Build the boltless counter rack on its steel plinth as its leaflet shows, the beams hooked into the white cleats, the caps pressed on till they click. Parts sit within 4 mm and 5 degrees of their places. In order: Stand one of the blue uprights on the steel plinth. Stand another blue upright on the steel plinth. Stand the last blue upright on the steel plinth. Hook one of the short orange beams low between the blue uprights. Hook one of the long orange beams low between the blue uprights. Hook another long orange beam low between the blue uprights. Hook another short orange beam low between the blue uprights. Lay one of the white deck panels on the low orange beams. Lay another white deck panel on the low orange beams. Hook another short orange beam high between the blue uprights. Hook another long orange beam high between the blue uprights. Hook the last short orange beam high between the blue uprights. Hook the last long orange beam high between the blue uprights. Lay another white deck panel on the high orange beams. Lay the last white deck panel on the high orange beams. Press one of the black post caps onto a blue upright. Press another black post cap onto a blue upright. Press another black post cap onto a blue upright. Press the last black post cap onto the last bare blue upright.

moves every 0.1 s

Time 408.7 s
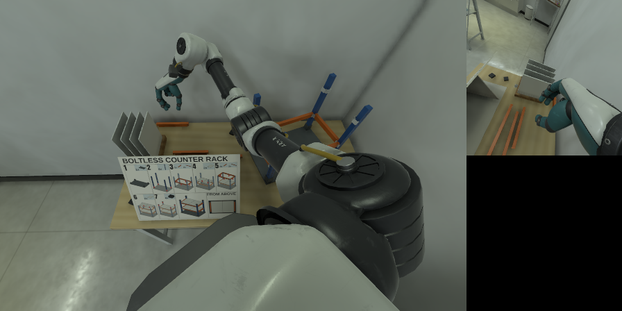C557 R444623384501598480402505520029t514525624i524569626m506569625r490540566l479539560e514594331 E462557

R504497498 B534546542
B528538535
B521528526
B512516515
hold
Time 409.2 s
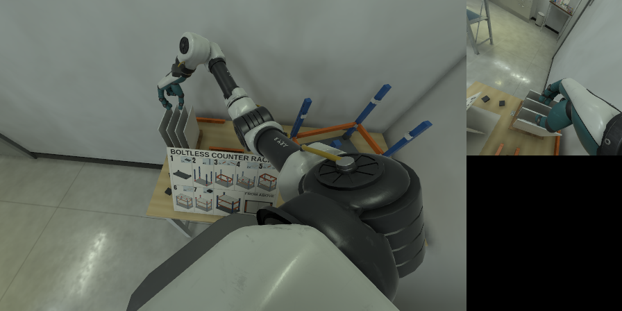C557 R447622385501598481402505520029t514525624i524569626m506569625r490540566l479539560e518594332 E462557

hold
hold
hold
hold
hold
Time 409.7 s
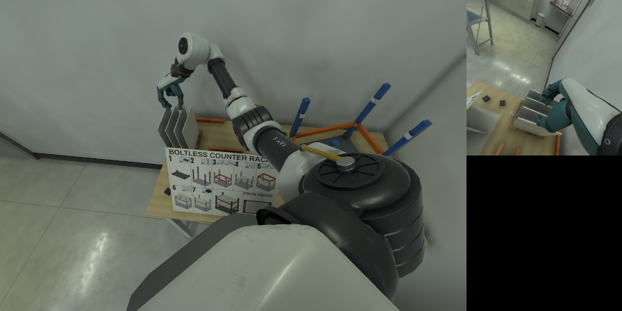C557 R445622385501598480402505520029t514525624i524569626m506569625r490540566l479539560e513594332 E462557

hold
hold
hold
hold
hold
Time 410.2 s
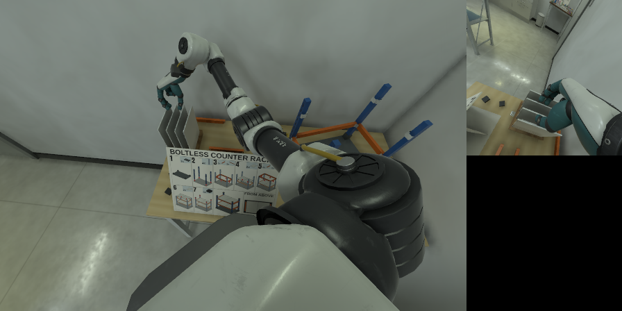C557 R445622385501598480402505520029t514525624i524569626m506569625r490540566l479539560e514594332 E462557

R503506504504500500500t501505500i500494500m500495500
R507515510507500499500
R513523515510500499500t500505500i500494500
R515525516512500499500t500501500i500498499m501500500
R514521514511499499500t501508498i499495499m500496499r500500499l500500499
